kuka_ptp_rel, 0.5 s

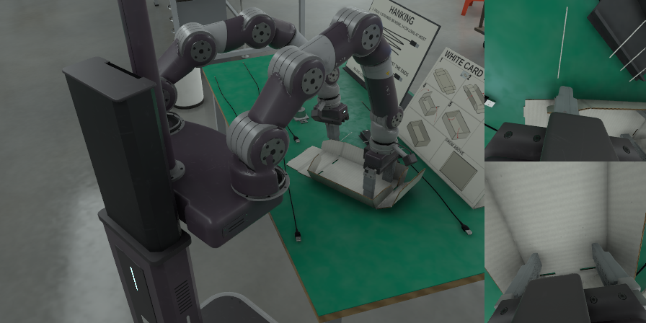R joints 11 41 20 100 0 20 -104, 435 -263 15, 0 0 -100, 100 4 0, 87. L joints -23 52 21 64 14 39 14, 520 -48 30, 2 -18 -98, 3 -98 18, 0. Torso joints 689. Base. Camera -518 -801 838, 54 62 -56, 72 -69 -7

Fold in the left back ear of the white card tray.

R: GRIP(88.1)
L: PTP_REL {A1 -3.13, A2 -7.15, A3 4.98, A4 8.72, A5 2.21, A6 -6.83, A7 0.27}
L: GRIP(3.5)
